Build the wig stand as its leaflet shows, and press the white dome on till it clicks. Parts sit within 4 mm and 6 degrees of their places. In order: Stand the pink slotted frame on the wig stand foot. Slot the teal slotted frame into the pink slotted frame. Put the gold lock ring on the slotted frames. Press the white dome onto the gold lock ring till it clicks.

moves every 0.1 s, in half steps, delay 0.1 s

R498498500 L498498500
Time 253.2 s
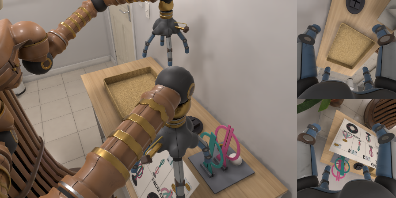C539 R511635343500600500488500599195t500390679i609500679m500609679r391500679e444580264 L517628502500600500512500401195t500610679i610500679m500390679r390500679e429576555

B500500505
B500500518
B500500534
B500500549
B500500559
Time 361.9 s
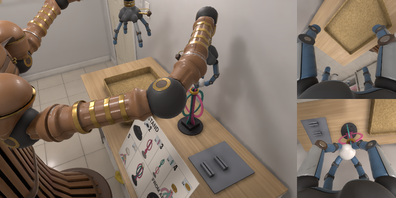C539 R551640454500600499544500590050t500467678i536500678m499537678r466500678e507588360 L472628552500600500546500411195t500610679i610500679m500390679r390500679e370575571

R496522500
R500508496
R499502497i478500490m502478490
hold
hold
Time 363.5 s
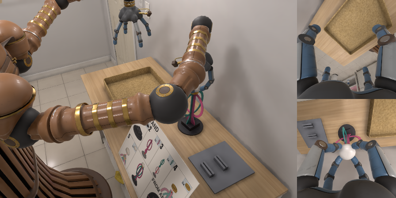C539 R549649456500600500544500590050t500467678i536500678m500537678r466500678e508593360 L472628552500600500546500411195t500610679i610500679m500390679r390500679e370575571

R498510499
R499510497
R499510497
R499514497e502506507
R499520497e502506507
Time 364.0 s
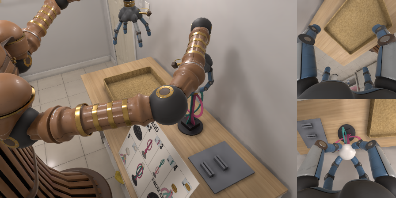C539 R549651456500600500544500590050t500467678i536500678m500537678r466500678e508594360 L472628552500600500546500411195t500610679i610500679m500390679r390500679e370575572

R500520496
Rm500478491r521500491
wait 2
R499508497
R499500497t500511495i483500493m500483493r516500493
R499500497t500504499i494500498m500494498r506500498
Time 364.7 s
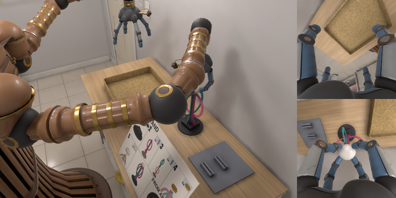C539 R549651456500600500544500590050t500467678i535500678m500537678r466501678e508593360 L472628552500600500546500411195t500610679i610500679m500390679r390500679e371575571

Rt500499500i501500500m500501500r499500500
Rt500499500i501500500
Rt500498500i501500500m500501500r499500500
Rt500498500i502500500m500502500r498500500
Rt500493500i506500500m500506500r494500500
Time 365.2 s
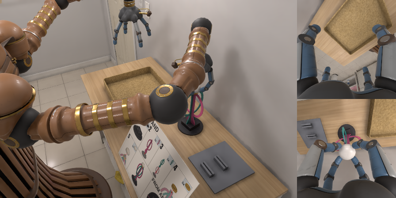C539 R549651456500600500544500590054t500465679i538500679m500539679r464501678e508593360 L472628552500600500546500411195t500610679i610500679m500390679r390500679e370575571

Rt500491500i508500500m500508500r491500500
R497498497t500493500i505500500m500505500r493500500
Rm500501500
R499494497t500497500i502500500m500501500r497499500
R499482497t500495500i505500500m500504500r495499500
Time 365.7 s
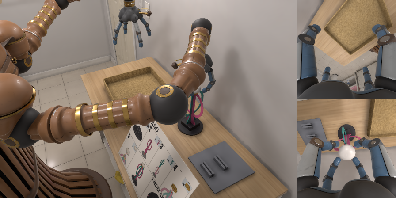C539 R549651456500600500544500590070t500456679i544500679m500545679r456501678e508593360 L472628552500600500546500411195t500610679i610500679m500390679r390500679e370575571

R498466499t500495500
R496444499
R495428496e493464517
R488428491e492464510
R479436487e492468503
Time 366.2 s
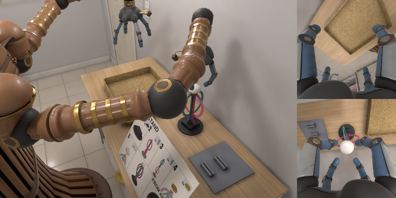C539 R548639456500600500544500590079t500450679i549500679m500549679r451500678e507587361 L472628552500600500546500411195t500610679i610500679m500390679r390500679e370575571

R466448476e492474486
R452456468e494480472
R442466462e493482463
R436476460
R447484466
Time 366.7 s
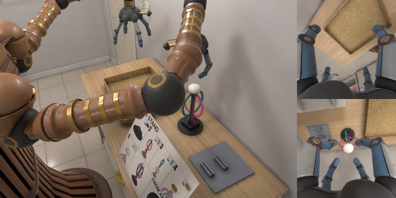C539 R538626449501600500544500590079t500450679i549500679m500549679r451500678e504579353 L472628552500600500546500411195t500610679i610500679m500390679r390500679e370575572

R463492475
R481496488
R493500495
hold
hold
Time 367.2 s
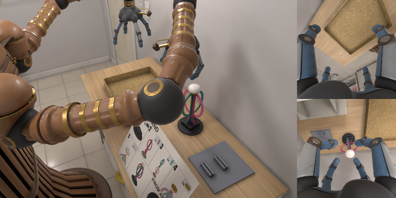C539 R529623444500600500544500590079t500450679i549500679m500549679r451500678e503578346 L472628552500600500546500411195t500610679i610500679m500390679r390500679e371575571

hold
hold
R498498499
hold
hold
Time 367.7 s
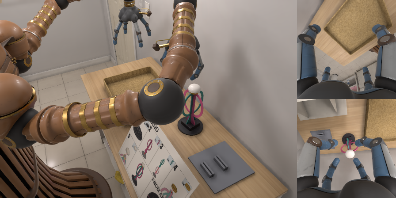C539 R529623444500600500544500590079t500450679i549500679m500549679r451500678e503579346 L472628552500600500546500411195t500610679i610500679m500390679r390500679e371575571

hold
hold
hold
hold
hold
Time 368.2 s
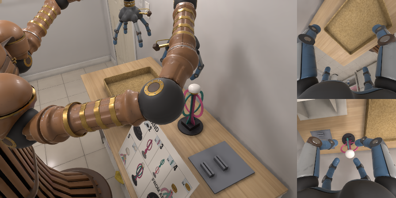C539 R529624444500600500544500590079t500450679i549500679m500549679r451500678e503578346 L472628552500600500546500411195t500610679i610500679m500390679r390500679e371575571

done
